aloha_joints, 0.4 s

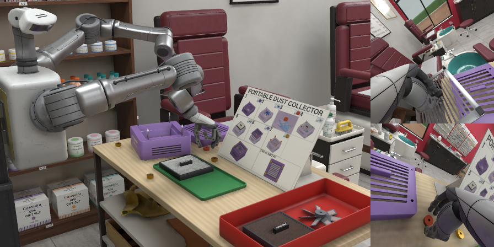R joints 99 28 -104 71 -108 70 -77, 724 -45 28, 0 0 -100, 85 -53 0, 36, tips 14 25 134, 26 77 136, 6 77 135, -11 44 71. L joints 108 53 -106 71 -94 60 -117, 780 219 203, 0 0 -100, -94 -34 0, 7, tips 16 -37 134, 26 -60 135, 7 -60 134, -11 -47 60. Torso joints 644. Base. Camera -277 -1427 669, 52 80 -31, 84 -55 -1
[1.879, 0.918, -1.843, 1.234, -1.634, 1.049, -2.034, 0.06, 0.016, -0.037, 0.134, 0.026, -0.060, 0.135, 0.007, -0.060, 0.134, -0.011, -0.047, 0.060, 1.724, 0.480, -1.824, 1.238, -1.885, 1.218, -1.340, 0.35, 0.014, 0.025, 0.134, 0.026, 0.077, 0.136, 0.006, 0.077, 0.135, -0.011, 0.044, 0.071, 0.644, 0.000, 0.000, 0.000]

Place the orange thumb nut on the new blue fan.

[1.880, 0.918, -1.843, 1.235, -1.633, 1.050, -2.034, 0.00, 0.015, -0.058, 0.126, 0.024, -0.051, 0.132, 0.006, -0.049, 0.128, -0.011, -0.046, 0.060, 1.712, 0.474, -1.829, 1.235, -1.897, 1.209, -1.328, 0.20, 0.016, 0.031, 0.134, 0.026, 0.069, 0.136, 0.006, 0.070, 0.135, -0.011, 0.044, 0.071, 0.644, 0.000, 0.000, 0.000]
